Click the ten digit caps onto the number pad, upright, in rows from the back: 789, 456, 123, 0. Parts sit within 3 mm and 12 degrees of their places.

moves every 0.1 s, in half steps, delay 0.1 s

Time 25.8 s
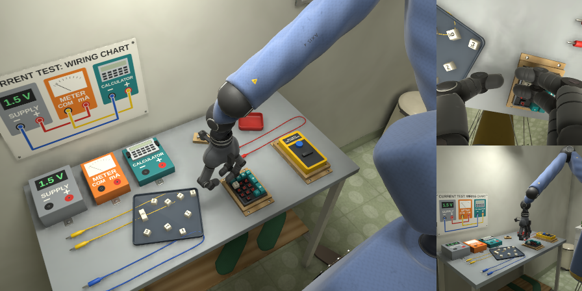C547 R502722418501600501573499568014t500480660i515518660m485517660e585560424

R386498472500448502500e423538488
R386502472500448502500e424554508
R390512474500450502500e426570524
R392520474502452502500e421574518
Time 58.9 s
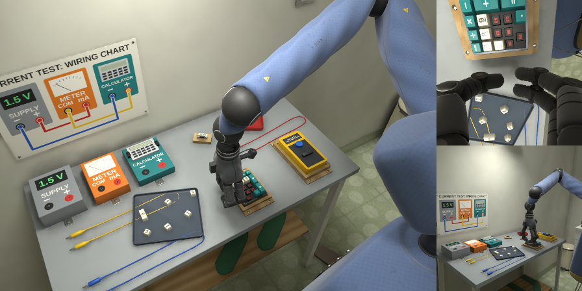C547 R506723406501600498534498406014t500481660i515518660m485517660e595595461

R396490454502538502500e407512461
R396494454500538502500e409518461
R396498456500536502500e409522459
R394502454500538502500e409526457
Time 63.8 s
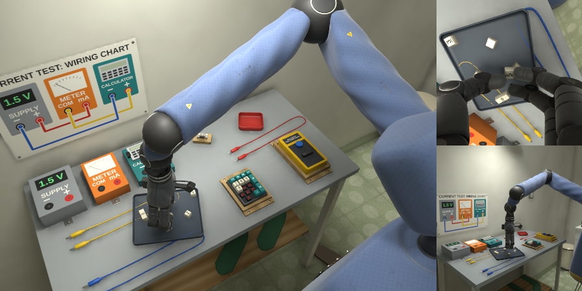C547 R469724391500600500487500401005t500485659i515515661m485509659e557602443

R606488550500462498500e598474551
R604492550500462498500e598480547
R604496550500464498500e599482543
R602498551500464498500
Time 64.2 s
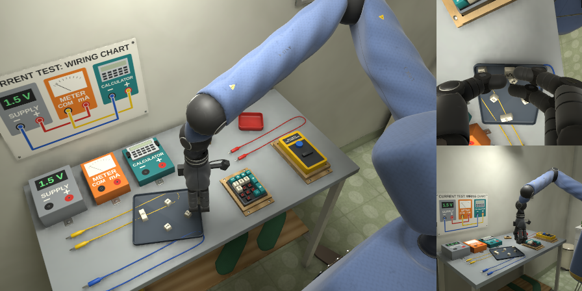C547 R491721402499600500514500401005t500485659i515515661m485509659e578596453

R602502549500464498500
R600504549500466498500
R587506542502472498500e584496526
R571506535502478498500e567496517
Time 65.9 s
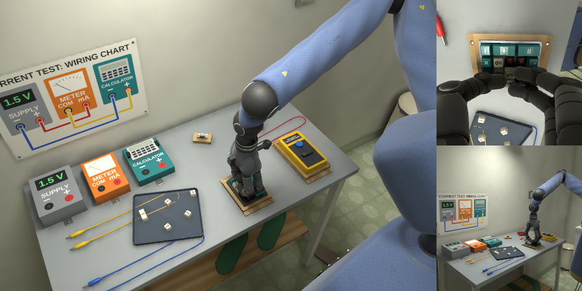C547 R521728418501600500547499412005t500485659i515515661m485509659e609596465

Rt500497500i500502500m500503500
Rt500496500i500504500m500504500
Ri500502500m500507501
hold
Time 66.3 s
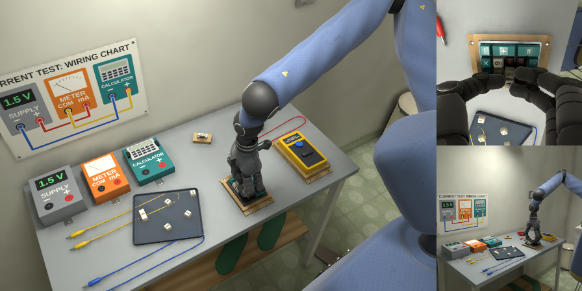C547 R521728418501600500547499412010t500482659i515518661m485512659e609596465

hold
Rm500502500
hold
Ri500499499
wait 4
R496498496
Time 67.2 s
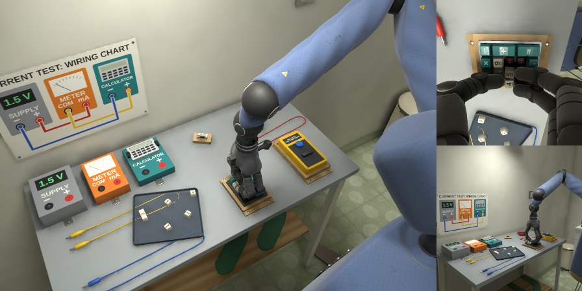C547 R521728418501600500547499412014t500481659i515517660m485517660e609596465

hold
hold
hold
R506494494498500500500
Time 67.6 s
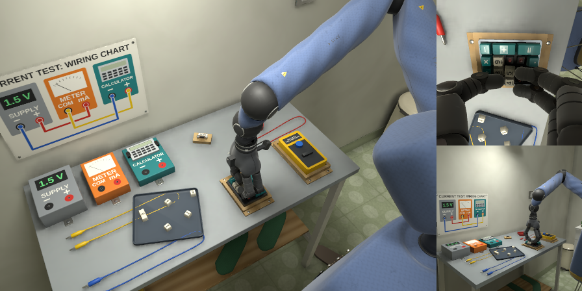C547 R521728418501600500547499412014t500481659i515517660m485517660e608596465

R509492489494500498500
R517492485490500495500
R521498482485500491500
R513504487
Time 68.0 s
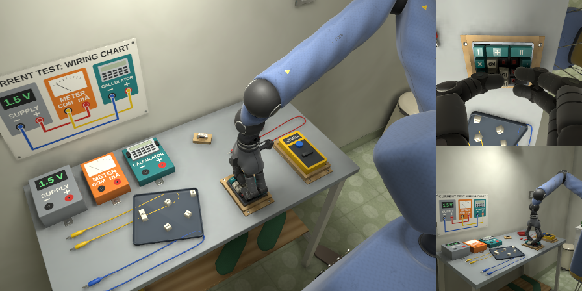C547 R524726416503600494547494412014t500481659i515517660m485517660e611597466

R504510494
R500512496
R500514496
hold
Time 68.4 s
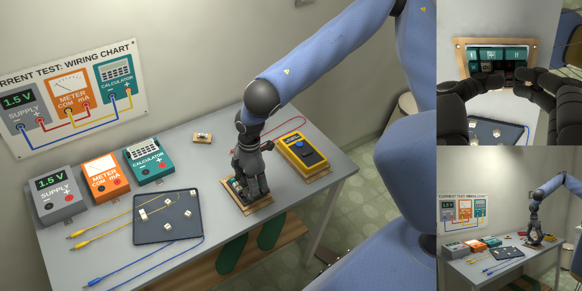C547 R525728415505600492547490412013t500482657i515517660m485517660e611599468

R502510496498500498500
hold
Rt500499503
R500506494t500498504
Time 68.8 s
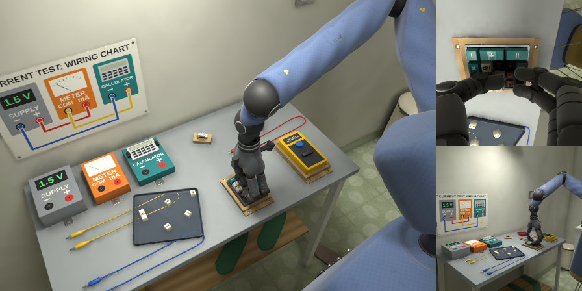C547 R525728415505600491546490412013t500482656i515517660m485517660e611599468

R495498492502498500500
R485488491506496504500t500498505e489484489
R461476489508494505500e472476478
R435468487508490503500t500499501e450474472
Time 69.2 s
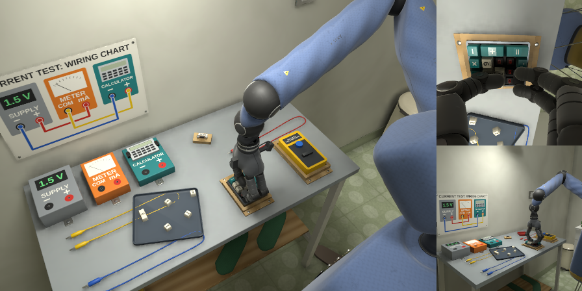C547 R523727414503600494548494413014t500480660i515517660m485517660e610598467

R413472484508484503500t500501498e427478465
R398478483508480505500e419482462
R392486482504480504500e415492462
R390490482502478502500e413500462
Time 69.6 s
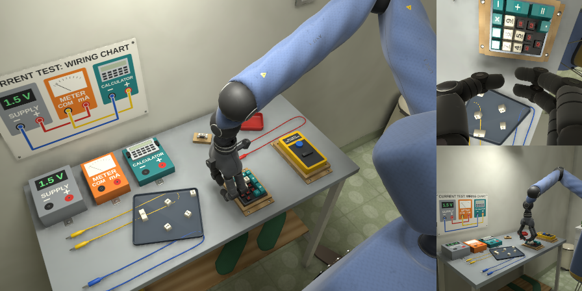C547 R504722411501600500558499419014t500481659i515517660m485517660e596592459

R388498482500478502500e411506463
R390504482500478502500
R393512484500478502500
R396520484502480502500
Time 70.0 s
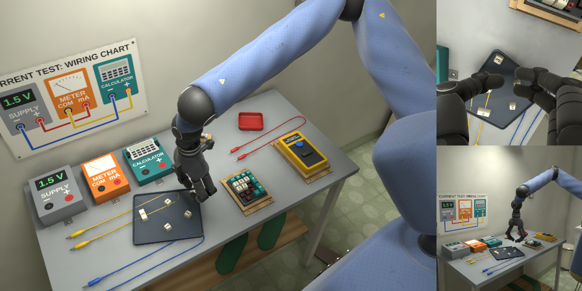C547 R481722408501600499570499429014t500481659i515517660m485517660e577593450

R413528486502484502500
R435532491502488502500
R462530495500492504500e465522489
R484526497
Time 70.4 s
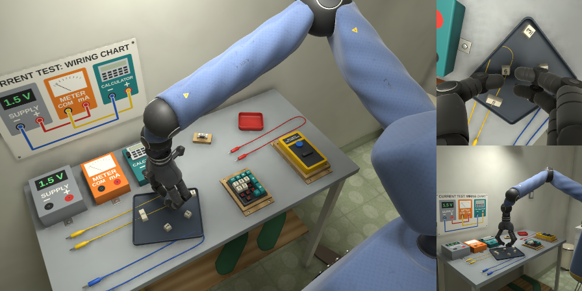C547 R465728406501600500578499437014t500481659i515517660m485517660e560598443

R498514498500498502500
hold
hold
hold
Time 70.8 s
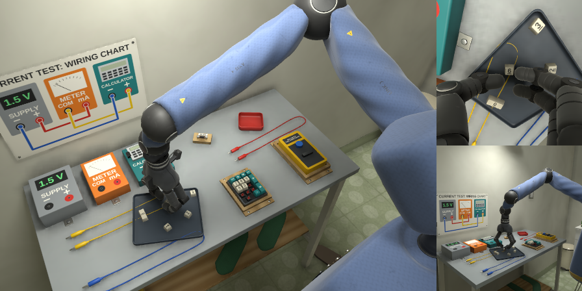C547 R463731405501600500579499438014t500481659i515517660m485517660e558600442

hold
hold
R502498500
hold
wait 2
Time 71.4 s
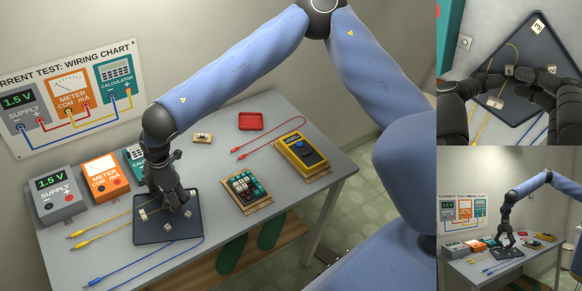C547 R464731406500600500579499438014t500481659i515517660m485517660e558599442

R502506498
R502514500
R502516500
R500510498502500502500
R500506498
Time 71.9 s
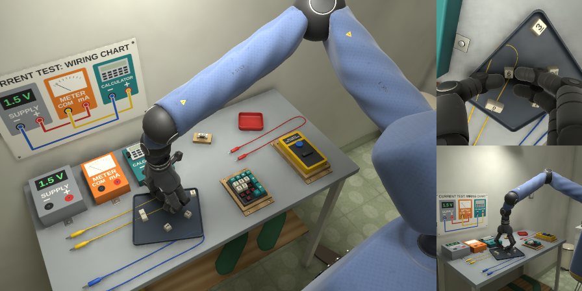C547 R464734406501600500579499438014t500481659i515517660m485517660e558601443

hold
hold
Rt500504500i500496500m500496500
Rt500505500i500495500m500495500
